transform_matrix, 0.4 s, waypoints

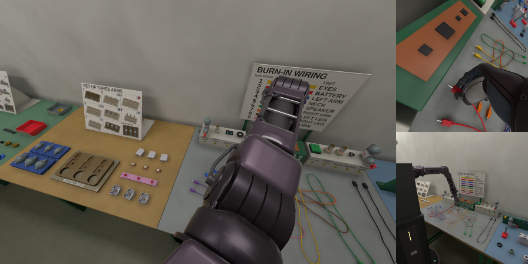R 40 -613 64, 38 3 -93, -91 -16 -38, 7, tips 13 28 105, 20 47 105, 5 48 104, -8 35 47, -18 35 43. Base. Head -60 46. Camera 89 -74 711, 35 -60 -72, -87 -50 0
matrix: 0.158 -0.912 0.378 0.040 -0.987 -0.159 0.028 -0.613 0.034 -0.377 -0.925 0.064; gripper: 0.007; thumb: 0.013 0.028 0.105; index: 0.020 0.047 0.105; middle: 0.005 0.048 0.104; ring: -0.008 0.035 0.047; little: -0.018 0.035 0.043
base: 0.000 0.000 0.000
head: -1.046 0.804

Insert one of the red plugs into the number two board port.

matrix: 0.169 -0.913 0.372 0.041 -0.984 -0.175 0.019 -0.623 0.048 -0.370 -0.928 0.053; gripper: 0.000; thumb: 0.015 0.045 0.098; index: 0.018 0.038 0.102; middle: 0.005 0.041 0.101; little: -0.018 0.036 0.043
head: -1.044 0.805
